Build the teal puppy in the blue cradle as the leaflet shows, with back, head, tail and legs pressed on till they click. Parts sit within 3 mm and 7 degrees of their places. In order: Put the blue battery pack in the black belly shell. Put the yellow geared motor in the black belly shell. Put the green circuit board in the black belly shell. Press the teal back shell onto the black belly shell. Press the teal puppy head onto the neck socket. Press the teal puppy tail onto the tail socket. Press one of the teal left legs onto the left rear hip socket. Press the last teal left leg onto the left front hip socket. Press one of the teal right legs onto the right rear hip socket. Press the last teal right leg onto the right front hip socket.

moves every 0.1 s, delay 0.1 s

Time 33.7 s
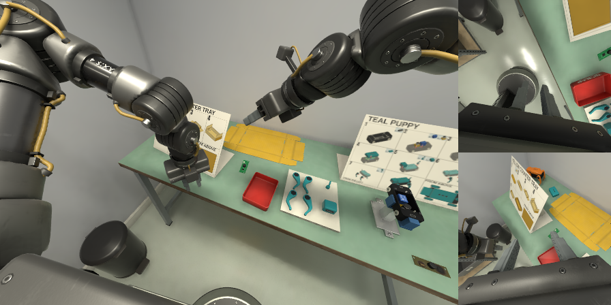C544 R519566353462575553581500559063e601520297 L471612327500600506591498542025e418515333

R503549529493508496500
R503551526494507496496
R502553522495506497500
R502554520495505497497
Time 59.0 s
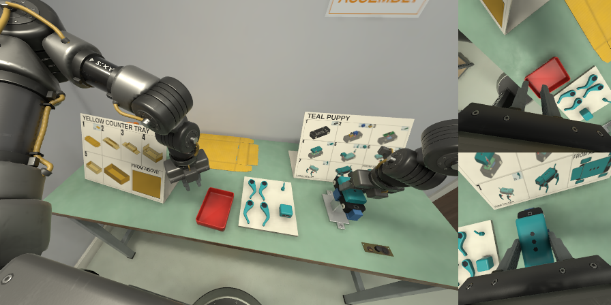C544 R605622328507593537598500482055e642533265 L471612327500600506591498542025e418515333

hold
hold
R500500500
R500497500
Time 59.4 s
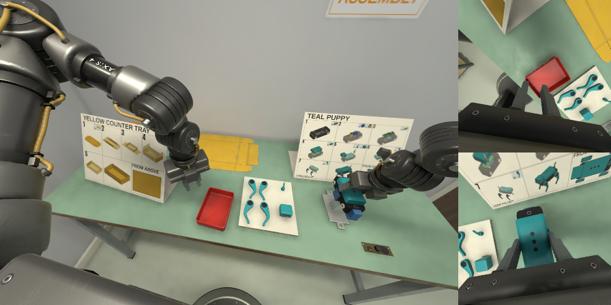C544 R605623328507592537598500482055e642534265 L471612327500600506591498542025e418515333

R500496500
hold
hold
hold
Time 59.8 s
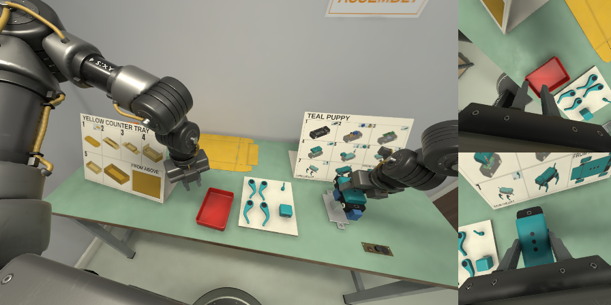C544 R605622328507592538598500482055e642534265 L471612327500600506591498542025e418515333

hold
R500501500
R500503500500500500514
hold
hold
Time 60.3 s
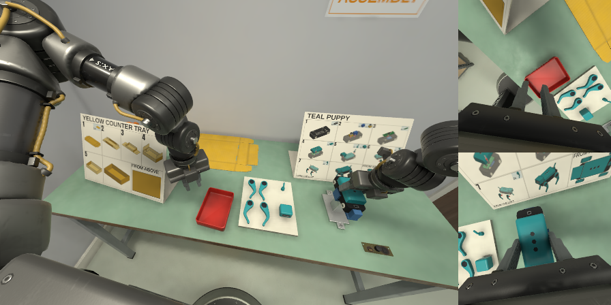C544 R605622328507592537598500482055e642534265 L471612327500600506591498542025e417515333

hold
hold
hold
R499487499
R497474499
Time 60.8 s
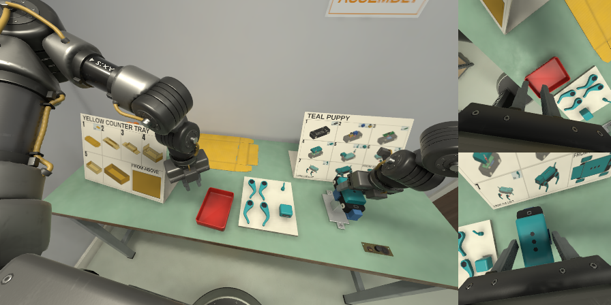C544 R605622328507592538598500482069e642534265 L471612327500600506591498542025e418515333

R483468497e489473503
R467472495499500500500e481472514
R455482494e473476525
R450495494498500500500e469484532
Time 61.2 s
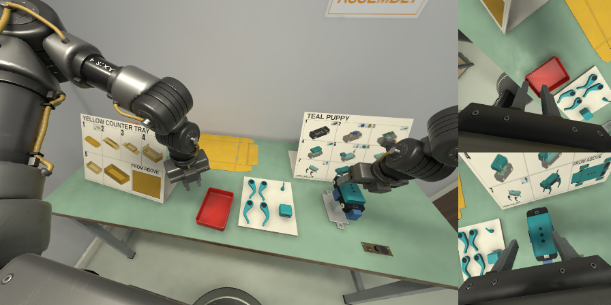C544 R598612327507592538598500482069e638526266 L471612327500600506591498542025e417515333

R451513493e466495538
R454526493e465506541
R456533493499499501500e464514541
R457534493
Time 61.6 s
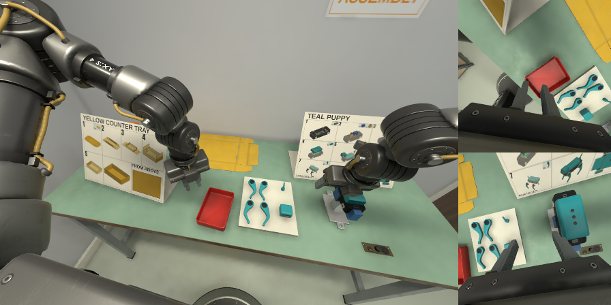C544 R579615325507593536598500482069e625523281 L471612327500600506591498542025e418515333

R457534493
R458534493499500500500
R462533494
R469530495499500500500
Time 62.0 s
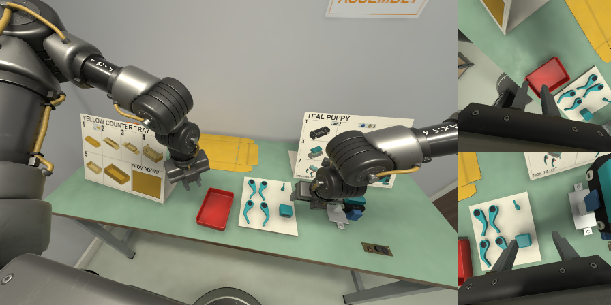C544 R560631322506594534598500482069e604534300 L471612327500600506591498542025e418515333

R482521497
R493512499
hold
hold
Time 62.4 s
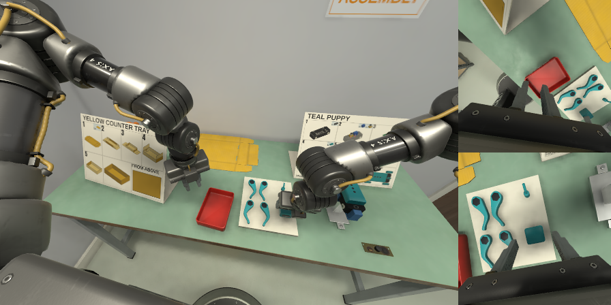C544 R553638321506594534598500482069e598539304 L471612327500600506591498542025e418515333

R500500500
hold
hold
hold
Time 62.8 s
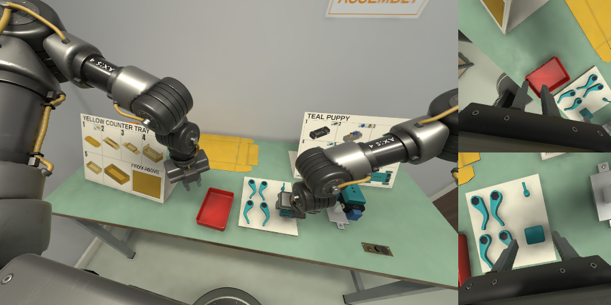C544 R553639321506594534598500483069e598539304 L471612327500600506591498542025e418515333

R501508502500500500493
R501516505500500500489e501512502
R500520507
R500519507
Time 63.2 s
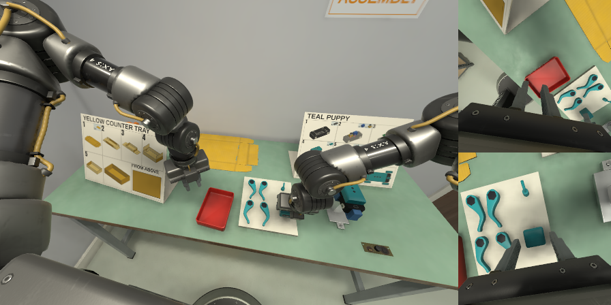C544 R553643323506594534598500483058e598542305 L471612327500600506591498542025e418515333

R501517505
R501513504
R500507502
hold
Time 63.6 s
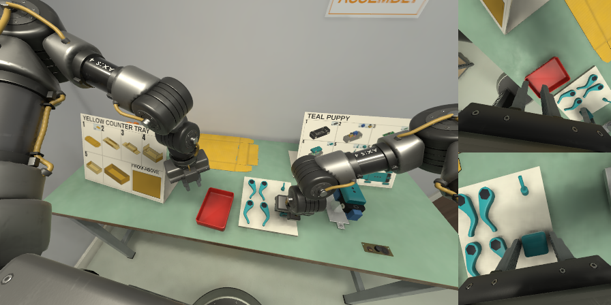C544 R553649325506594534598500482058e599549306 L471612327500600506591498542025e418515333

hold
R500500500500500500475
hold
hold
hold
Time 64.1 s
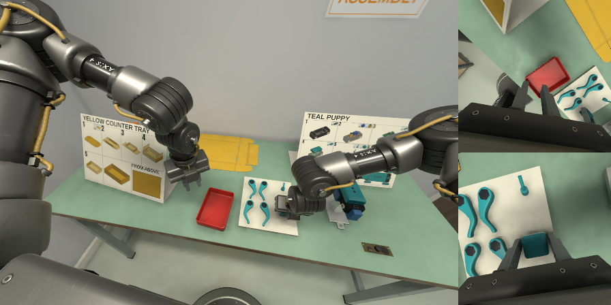C544 R553649325506594534598500482045e599549306 L471612327500600506591498542025e418515333

hold
hold
R501487500
R503473499
R513461497
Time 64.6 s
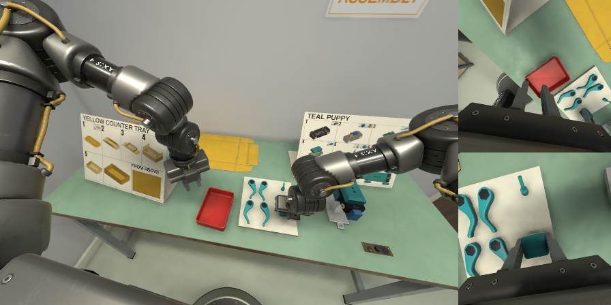C544 R554648325506594534598500482043e599548305 L471612327500600506591498542025e418515333

R524456494e526460480
R531452493e534457472
R533451492e535459467
R534452492e537463462
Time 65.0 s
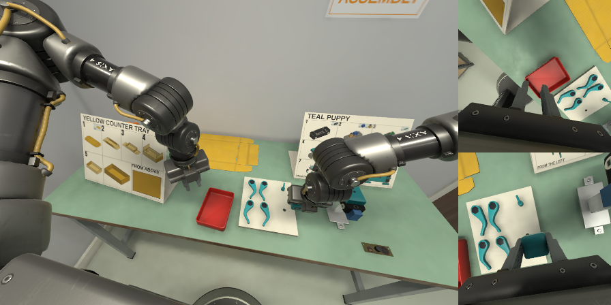C544 R562631323506594534598500483043e608532298 L471612327500600506591498542025e418515333

R534453492e537467458
R540462491e540478454
R547474489e544490451
R554491488e547506450
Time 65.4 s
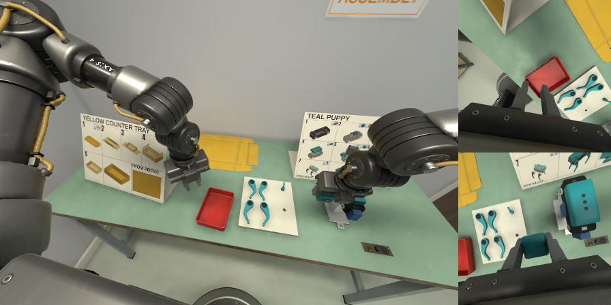C544 R576612319506594534598500483043e624519281 L471612327500600506591498542025e418515333

R554505488e544518454
R549517489e538526461
R538521492e529526470
R522518495e515518484
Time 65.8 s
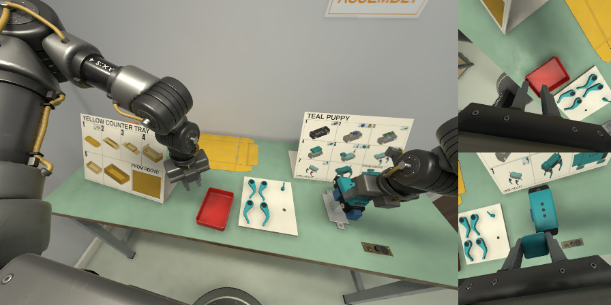C544 R599614314506594534598500483043e643528259 L471612327500600506591498542025e417515333

R508510498
R500504500
hold
R500501500
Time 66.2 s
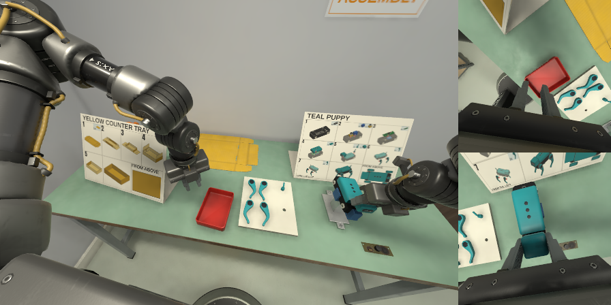C544 R603618313506594534598500483043e645530258 L471612327500600506591498542025e418515333

hold
R500500500
hold
hold
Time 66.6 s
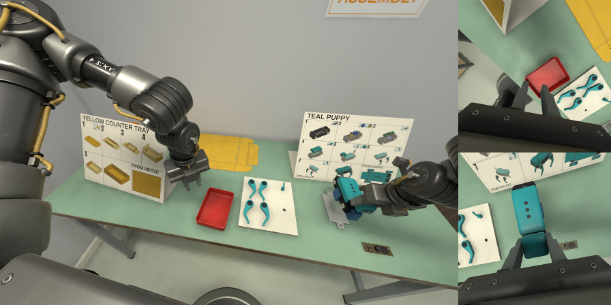C544 R602618313506594534598500482043e644530258 L471612327500600506591498542025e417515333

hold
R499503500
R499506500
R499508500
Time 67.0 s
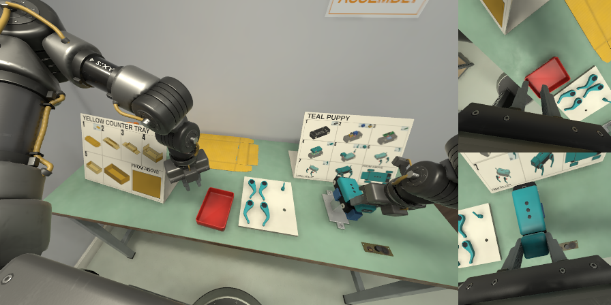C544 R602619313506594534598500482043e644531258 L471612327500600506591498542025e418515333

R500508500
R500508500
R500507500500501500500
R500510500
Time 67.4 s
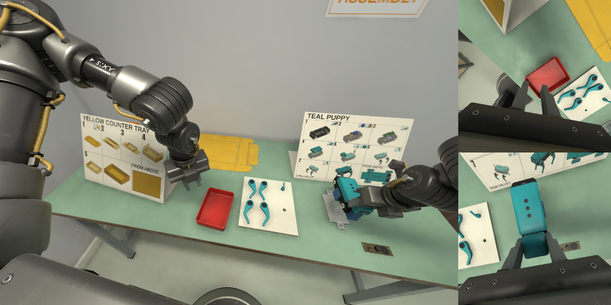C544 R602621313507594534598500482043e645533259 L471612327500600506591498542025e418515333

R500512500
hold
R500506500
hold
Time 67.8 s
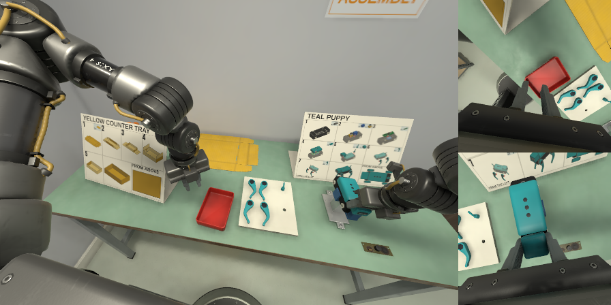C544 R602622313507594534598500482043e645534260 L471612327500600506591498542025e418515333

hold
hold
R500502500
R500498500
R500497500
